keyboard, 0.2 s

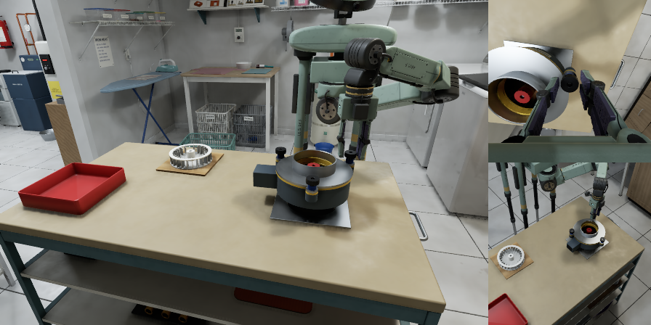R 279 309 723, 0 100 0, 99 0 -11, 37. Base. Camera 456, -1 42 91, 100 3 0

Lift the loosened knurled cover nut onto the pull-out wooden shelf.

> e17
